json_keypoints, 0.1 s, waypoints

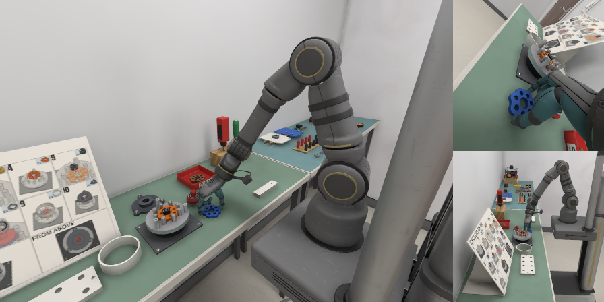R 370 151 12, 0 -1 -100, 37 93 -1, 37, tips 12 5 104, 12 73 105, 6 37 62. Base. Camera -71 489 453, 67 -63 -39, -69 -73 -1
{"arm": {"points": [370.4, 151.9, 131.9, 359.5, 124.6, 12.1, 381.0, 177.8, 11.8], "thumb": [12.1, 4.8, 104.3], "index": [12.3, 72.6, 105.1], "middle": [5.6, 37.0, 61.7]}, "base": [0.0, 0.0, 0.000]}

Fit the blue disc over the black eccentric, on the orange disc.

{"arm": {"points": [370.3, 151.0, 132.0, 362.6, 132.3, 12.0, 377.6, 170.3, 12.0], "thumb": [13.0, 14.9, 104.3], "index": [13.5, 60.7, 105.1], "middle": [5.7, 37.0, 59.7]}, "base": [0.4, 0.3, 0.000]}
